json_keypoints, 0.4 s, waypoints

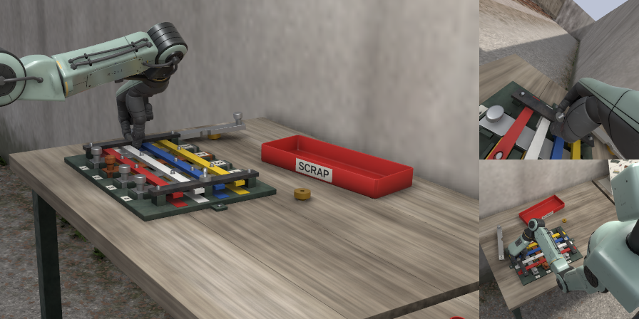R 583 72 31, 0 4 -100, 14 99 4, 6, tips 20 38 148, 22 74 150, 8 52 80, -13 49 71. Base. Camera -262 -1365 501, 59 75 -30, 78 -62 1
{"arm": {"points": [582.6, 67.1, 150.5, 581.1, 59.1, 30.0, 584.8, 85.3, 31.1], "thumb": [19.6, 37.8, 148.4], "index": [21.8, 74.5, 150.0], "middle": [8.2, 52.3, 79.7], "ring": [-13.4, 49.3, 71.2]}, "base": [0.0, 0.0, 0.000]}

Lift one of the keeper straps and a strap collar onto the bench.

{"arm": {"points": [581.9, 66.5, 170.4, 581.5, 62.3, 50.1, 584.4, 82.1, 51.0], "thumb": [22.4, 60.2, 140.6], "index": [24.9, 53.3, 142.2], "middle": [8.2, 53.3, 76.6], "ring": [-13.5, 50.5, 67.5]}, "base": [0.0, 0.0, 0.001]}
